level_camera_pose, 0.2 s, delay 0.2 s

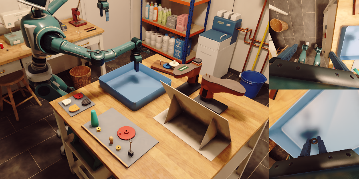R 10 872 1421, 0 100 0, 34 0 -94, 23. L -239 611 1769, 0 100 0, 46 0 -89, 110. Base. Camera 985, 0 60 80, 100 0 0
R503718605500600500534500406023 L440653692500600500546500411110 B500500500

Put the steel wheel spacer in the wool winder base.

R503718605500600500534500406000 B534512500
